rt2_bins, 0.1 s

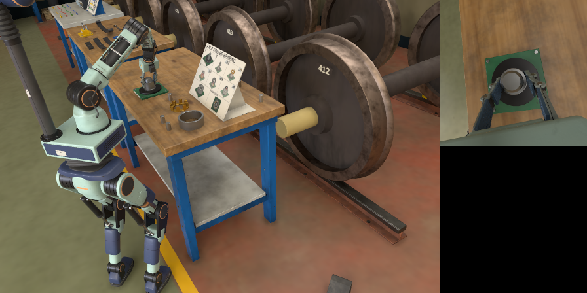R 687 108 908, 26 34 -90, 80 -60 0, 56. Base. Camera -1047 -1024 1730, 77 32 -55, 33 -94 -9

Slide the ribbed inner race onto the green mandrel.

0 128 128 128 128 128 128 119 128 128 128
